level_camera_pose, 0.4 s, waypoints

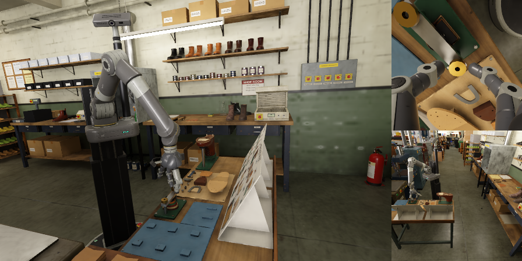R -136 474 972, 0 100 0, -46 0 89, 38, tips 0 -32 176, 30 125 157, 0 30 178, -30 122 159. Base. Camera 1367, -1 21 98, 100 7 0
R466618493500600500454500589038t500500500i500500500m500500500r500500500 B500500500

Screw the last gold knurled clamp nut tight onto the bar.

R466618493500600500454500589021t500507500m500489499r500502498
